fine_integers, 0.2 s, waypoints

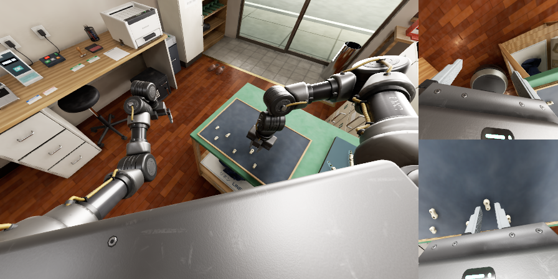R 379 -293 56, 0 0 -100, -76 -65 0, 29. L 614 155 70, 0 0 -100, 0 -100 0, 110. Base. Camera 117 -12 662, 50 -10 -86, -20 -98 0
37860,-29284,5559,28469,-13179,33,2883,61385,15506,6991,31414,6,-9,11000,0,0,0

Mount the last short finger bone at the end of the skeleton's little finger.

37971,-28808,3441,28497,-13204,35,2883,61378,15424,7029,31418,5,-5,11000,1,-7,0
